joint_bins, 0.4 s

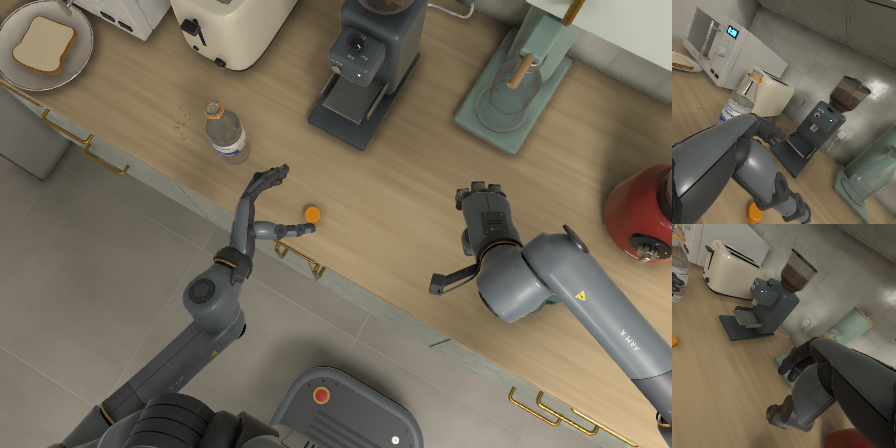R joints 77 54 -63 108 -117 63 -134, 528 30 214, 8 5 -100, 86 50 10, 46, tips 17 16 123, 26 78 125, 6 78 124, -15 79 121. L joints -45 36 -4 136 -38 -22 147, 438 303 146, 79 -53 -32, -56 -83 1, 94, tips 17 8 123, 29 -102 124, 6 -102 125, -18 -102 121. Torso joints 737. Camera 238 75 1183, 19 14 -97, 50 -86 -2

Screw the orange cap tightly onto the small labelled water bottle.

135 72 113 88 118 123 121 122 128 128 128 128 128 128 128 128 128 128 128 128 96 109 180 109 150 197 127 250 128 128 128 128 128 128 128 128 128 128 128 128 128
